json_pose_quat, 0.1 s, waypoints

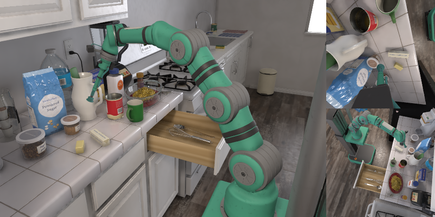R 786 -132 1099, 38 25 -89, -92 25 -32, 40. Camera 1 684 1553, 42 -81 -42, -89 -45 -2
{"arm": {"position": [0.786, -0.132, 1.099], "rotation": [0.229, -0.613, 0.756, -0.024], "gripper": 0.040}}

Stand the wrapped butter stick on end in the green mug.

{"arm": {"position": [0.783, -0.129, 1.085], "rotation": [0.185, -0.607, 0.773, -0.014]}}
